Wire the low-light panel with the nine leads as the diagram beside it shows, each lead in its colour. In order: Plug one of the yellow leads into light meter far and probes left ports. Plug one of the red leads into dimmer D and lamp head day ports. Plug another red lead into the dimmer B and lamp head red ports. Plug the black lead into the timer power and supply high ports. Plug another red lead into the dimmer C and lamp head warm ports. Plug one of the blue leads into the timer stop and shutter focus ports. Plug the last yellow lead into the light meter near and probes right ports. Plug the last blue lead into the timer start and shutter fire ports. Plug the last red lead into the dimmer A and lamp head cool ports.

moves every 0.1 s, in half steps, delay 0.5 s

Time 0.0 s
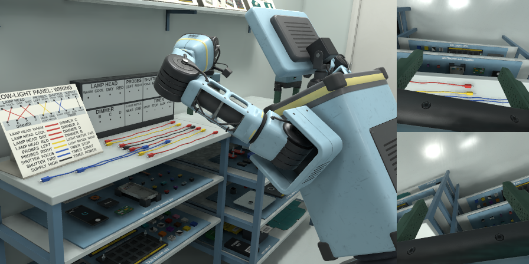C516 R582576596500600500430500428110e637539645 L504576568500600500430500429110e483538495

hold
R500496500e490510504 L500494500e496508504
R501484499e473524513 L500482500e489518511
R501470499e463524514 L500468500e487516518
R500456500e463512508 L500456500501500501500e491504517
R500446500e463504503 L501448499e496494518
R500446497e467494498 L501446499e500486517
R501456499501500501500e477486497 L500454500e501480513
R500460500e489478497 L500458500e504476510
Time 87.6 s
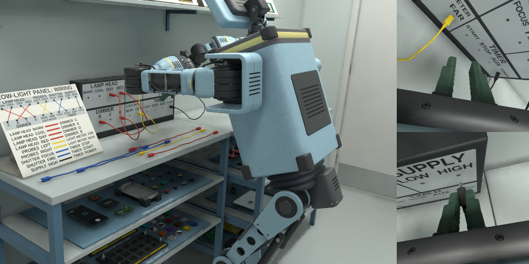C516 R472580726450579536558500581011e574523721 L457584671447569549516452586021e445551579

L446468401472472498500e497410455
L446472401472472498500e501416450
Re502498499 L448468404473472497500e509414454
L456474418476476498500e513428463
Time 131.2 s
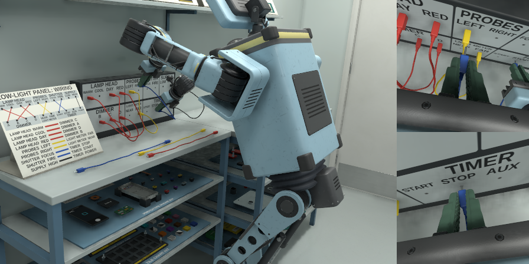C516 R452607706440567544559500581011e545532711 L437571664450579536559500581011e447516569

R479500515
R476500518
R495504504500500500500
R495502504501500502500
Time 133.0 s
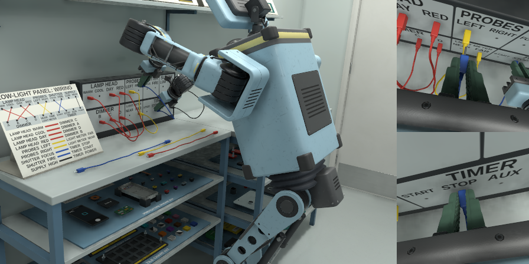C516 R451607707441568544559499581011e544532711 L437571664450579536559500581011e447516569

hold
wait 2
R502498499
R505492496501500502500
R511482492501500504500
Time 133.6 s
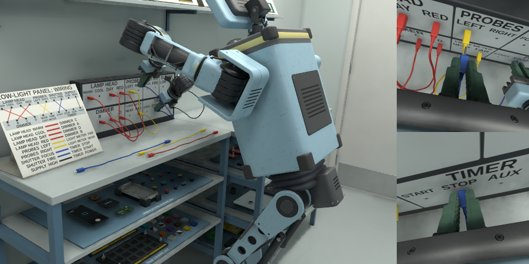C516 R451607707441568544559499581020e544532711 L437571664450579536559500581011e447516569

R523470481
R534460475500500500500
R540454471
R541452468
R542452469
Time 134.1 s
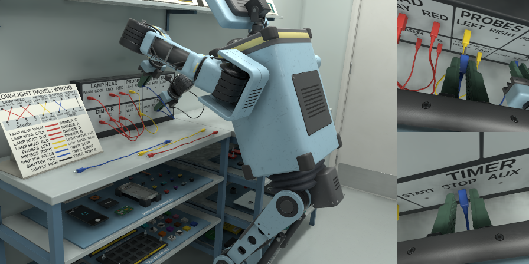C516 R452605706440567544559500581021e546531711 L437571664450579536559500581011e447516569

R547452473499504498500 L502500503
R557452483496510498500e531460502 L512504516
R570450494495518496500e540456503 L526508533
R585452508493526493500e549458506 L542512554
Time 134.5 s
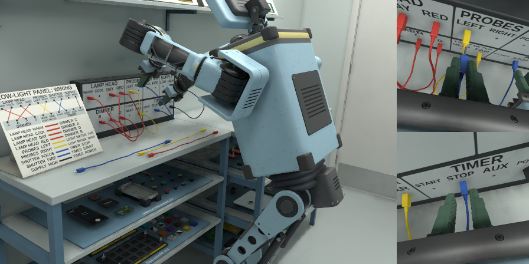C516 R460596700440567544559500581021e551524713 L437571664450579536559500581011e447516569

R593454516490532493500 L552516571
R599450520489534491500 L554516577
R596454519490534490500 L546518573
R582460514491530491500 L524518560
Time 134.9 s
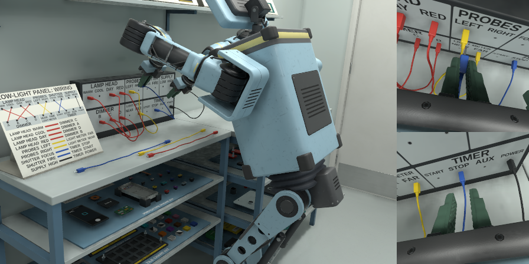C516 R471585695443568546563501578021e559515714 L439572666450579536559500581011e449516573

R561472510494522495500e540494508 L499518543
R535484507496514495500e521508509 L482516530
R515494504498508497500e507510507 L478512521
Re500506503 L483510510
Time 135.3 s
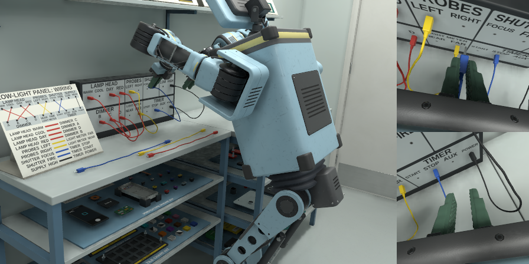C516 R492574698458574552579502561021e572508716 L450575682450579536559500581011e457520590

R500498500 L489504505
hold
hold
hold
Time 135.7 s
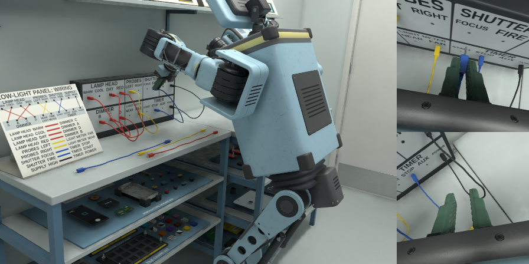C516 R504569700468578554587501550021e578509718 L450579691450579536559500581011e460525596

hold
L498498501
L495498504
L493498507
